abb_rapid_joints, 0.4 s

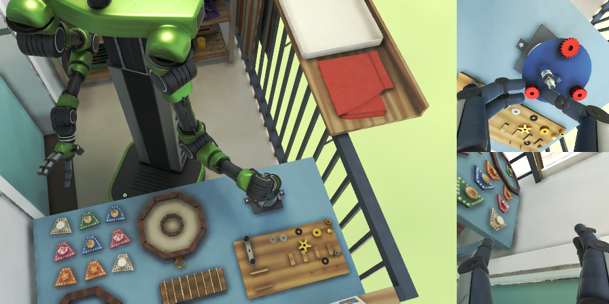R joints -10 -45 138 7 -49 12, 391 -169 153, 99 7 -15, 16 -26 95, 126, tips 0 -75 146, 12 74 147, -12 74 147. L joints 60 8 109 -44 -111 -108, 223 610 101, 0 -1 -100, -87 50 0, 22, tips 0 20 129, 12 -19 131, -12 -19 130. Torso joints 683. Base. Camera 851 584 1674, -44 -9 -89, -27 96 3
T_ROB_R: MoveAbsJ [-10.3,-45.3,137.7,7.3,-49.3,11.8], vmax, fine, tool0;
T_ROB_R: g_MoveTo 126.1;
T_ROB_R: Set_thumb [0.0,-74.9,145.6];
T_ROB_R: Set_index [11.5,73.7,146.7];
T_ROB_R: Set_middle [-11.5,73.7,146.7];
T_ROB_L: MoveAbsJ [60.0,7.9,109.5,-43.6,-111.0,-108.5], vmax, fine, tool0;
T_ROB_L: g_MoveTo 21.9;
T_ROB_L: Set_thumb [0.0,20.1,129.4];
T_ROB_L: Set_index [11.5,-19.2,131.1];
T_ROB_L: Set_middle [-11.5,-18.5,130.3];
Set_torso [683.1];
Set_base [0.0,0.0,0.0];

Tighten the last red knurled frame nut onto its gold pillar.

T_ROB_R: Set_thumb [0.0,-74.8,145.6];
T_ROB_R: Set_index [11.5,73.6,146.8];
T_ROB_R: Set_middle [-11.5,73.6,146.8];
T_ROB_L: MoveAbsJ [60.0,7.9,109.4,-43.6,-111.1,-108.5], vmax, fine, tool0;
T_ROB_L: g_MoveTo 11.0;
T_ROB_L: Set_thumb [0.0,15.1,129.4];
T_ROB_L: Set_index [11.5,-13.2,130.1];
T_ROB_L: Set_middle [-11.5,-13.5,130.3];
Set_base [-0.1,0.0,0.0];
